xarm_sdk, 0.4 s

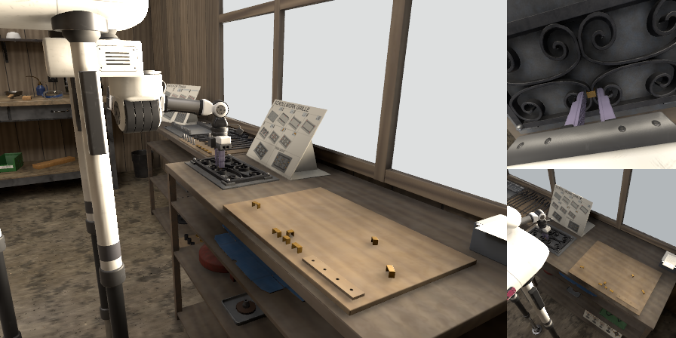R 611 307 36, -1 -1 -100, 2 -100 1, 22. Base. Camera 34 -1001 434, 47 84 -28, 87 -49 1
arm.set_servo_cartesian([610.9, 306.9, 35.5, 179.4, 0.4, 1.2])
arm.set_gripper_position(168)
base.move(0.0, 0.0, 0.0)

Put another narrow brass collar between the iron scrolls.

arm.set_servo_cartesian([606.9, 285.0, 60.5, 179.5, 0.4, 1.2])
arm.set_gripper_position(199)
